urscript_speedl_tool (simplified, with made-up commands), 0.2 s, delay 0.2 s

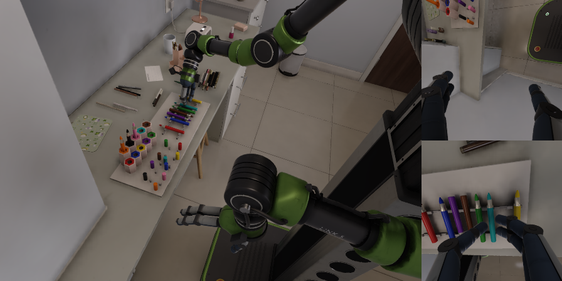R -27 734 870, -3 100 -8, 32 9 95, 13, tips 0 -16 146, 12 15 147, -12 14 146. L 61 579 235, -45 88 15, 84 47 -27, 126, tips 0 75 145, 12 -74 147, -12 -74 147. Base. Camera 785, 8 75 66, 99 -11 0

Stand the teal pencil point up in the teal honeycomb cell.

right: speedl(in_tool([0.000, 0.004, 0.056, 0.02, -0.04, 0.00]), a=5)
right: rq_move(229)
right: set_thumb([0.000, 0.000, 0.000])
right: set_index([0.000, 0.000, 0.000])
right: set_middle([0.000, 0.000, 0.000])
left: speedl(in_tool([0.000, 0.000, 0.000, 0.00, 0.00, 0.00]), a=5)
left: rq_move(0)
left: set_thumb([0.000, 0.000, 0.000])
left: set_index([0.000, 0.000, 0.000])
left: set_middle([0.000, 0.000, 0.000])
set_base([0.000, 0.000, 0.00])
